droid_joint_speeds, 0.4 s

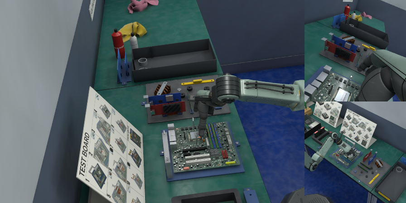R joints -18 10 101 -39 -98 92, 600 37 91, 26 6 -96, 21 -98 -1, 82, tips 20 -12 148, 20 125 148, 8 53 89, -14 49 80. Torso joints 709. Base. Camera 490 1070 991, 20 -77 -61, -98 -16 -12

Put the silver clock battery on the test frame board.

[0.01, 0.00, 0.00, 0.00, 0.00, -0.01, 0.29, 0.000, 0.005, 0.002, -0.001, -0.007, 0.003, 0.000, 0.000, 0.000, 0.000, 0.000, 0.000, 0.000, 0.000, 0.000, 0.000]
